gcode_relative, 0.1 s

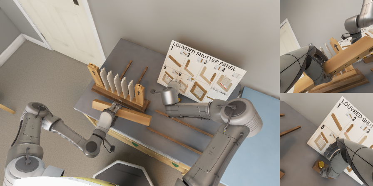R 673 -164 80, 0 0 -100, 98 -20 0, 49, tips 13 18 134, 25 83 136, 7 84 135, -11 43 72. L 462 81 156, 70 -16 -69, -70 0 -71, 39, tips 14 -22 134, 25 -77 135, 6 -77 135, -11 -46 60. Base. Camera 184 -133 1100, 40 12 -91, 26 -97 -2

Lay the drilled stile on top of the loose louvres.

T1 G91 G1 X0.0 Y0.0 Z0.0 A0.0 B0.0 C0.0 S49.5
T2 G91 G1 X7.2 Y4.6 Z21.1 A-1.1 B-5.4 C0.4 S23.9
T2 M100 (thumb) 0.0 -1.0 -0.7
